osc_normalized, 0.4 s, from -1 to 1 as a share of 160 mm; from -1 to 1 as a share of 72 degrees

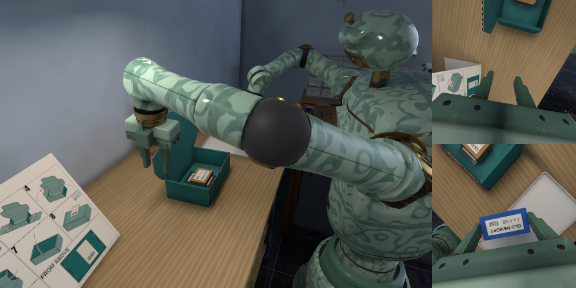R 487 -176 112, 20 27 -94, 82 -58 1, 91. L 606 272 224, 7 -5 -100, -100 3 -7, 42. Base. Camera 310 728 576, 26 -83 -49, -95 -30 -1

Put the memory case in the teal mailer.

[0.353, 0.751, -0.009, 0.003, -0.001, -0.448, -0.54, 0.000, 0.000, 0.000, 0.000, 0.000, 0.000, 0.24, 0.000, 0.000, 0.000]
